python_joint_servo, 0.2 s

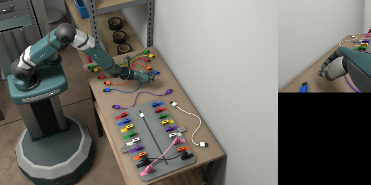R joints -73 45 104 -32 68, 224 676 79, -36 76 -55, 90 43 0, 0, tips 15 36 124, 16 57 125, 6 44 74. Torso joints 563. Base. Camera 1381 126 1434, -60 24 -76, 38 93 0
arm.servo_j([-1.279, 0.777, 1.807, -0.561, 1.193])
arm.gripper.move(0.000)
arm.move_thumb(0.015, 0.036, 0.124)
arm.move_index(0.016, 0.057, 0.125)
arm.move_middle(0.006, 0.044, 0.074)
torso.move(0.563)
base.move(0.000, 0.000, 0.000)

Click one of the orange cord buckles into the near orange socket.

arm.move_index(0.016, 0.058, 0.125)
arm.move_middle(0.007, 0.044, 0.074)
base.move(-0.054, 0.000, 0.000)
